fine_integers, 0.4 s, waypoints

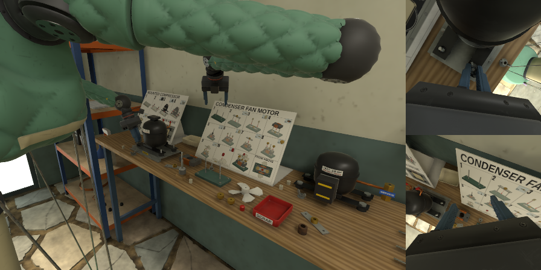R 681 -276 284, 45 18 -88, 36 -93 0, 76. L 615 159 53, 6 -37 -93, -99 -12 -1, 14. Base. Camera -228 -720 459, 83 47 -31, 49 -87 0
68120,-27557,28403,-29055,-5488,-7440,7589,61524,15889,5306,21414,-19061,4256,1363,0,0,0

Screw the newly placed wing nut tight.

68131,-27508,28404,-29054,-5488,-7436,7589,61526,15933,5386,21196,-19168,4169,3564,23,67,-1
